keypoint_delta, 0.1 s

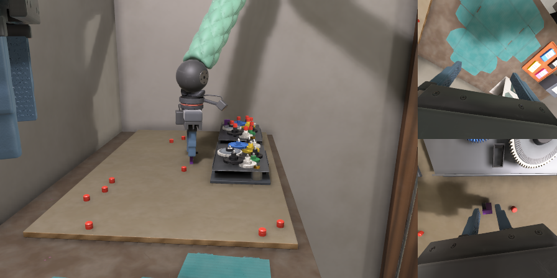R -50 302 996, -3 100 0, 14 0 -99, 34. L -149 60 275, 0 100 0, 34 0 -94, 110. Base. Camera 1153, 0 26 97, 100 0 0

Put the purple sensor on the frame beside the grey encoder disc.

R498500499511500501499499500 L500500500500500500500500500
